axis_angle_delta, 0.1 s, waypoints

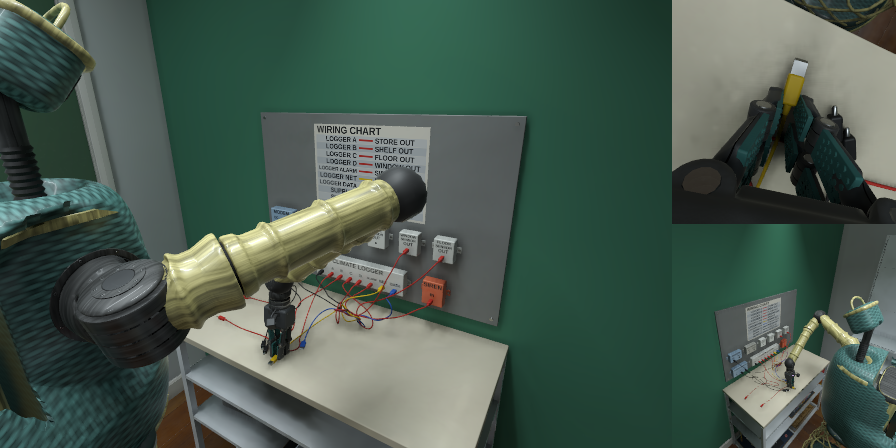R 525 -69 21, -11 -1 -99, -9 100 0, 14. Camera -180 -747 766, 79 52 -34, 54 -84 -2

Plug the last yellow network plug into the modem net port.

position: 0.0 0.0 3.4; rotation: 0.20 0.24 -0.95 0.5; gripper: 0.0
